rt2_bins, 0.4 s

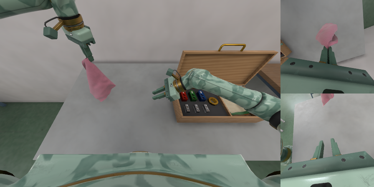R 410 -79 174, 6 74 -67, 100 -7 1, 24. L 498 228 341, 1 1 -100, 59 81 1, 2. Base. Head 0 54. Camera 123 0 591, 58 0 -81, 0 -100 0

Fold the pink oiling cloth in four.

0 128 128 128 128 128 128 200 110 113 148 128 129 181 255 128 128 128 128 128
